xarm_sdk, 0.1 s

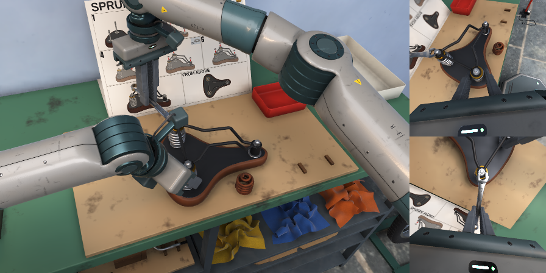R 735 51 120, 0 0 -100, -31 95 0, 12. L 519 32 78, 25 -51 -82, -90 -44 0, 37. Base. Camera 109 207 676, 61 -31 -73, -38 -92 8
right.set_servo_cartesian([735.2, 50.5, 119.5, -180.0, 0.0, -161.7])
right.set_gripper_position(79)
left.set_servo_cartesian([519.0, 31.7, 78.1, -179.9, -34.7, -64.1])
left.set_gripper_position(248)
base.move(0.0, 0.0, 0.0)

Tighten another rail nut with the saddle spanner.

right.set_servo_cartesian([732.8, 41.5, 119.4, -180.0, -0.1, -164.7])
right.set_gripper_position(0)
left.set_servo_cartesian([519.0, 31.5, 78.1, -180.0, -34.9, -63.8])
left.set_gripper_position(188)
base.move(0.0, 0.1, 0.0)
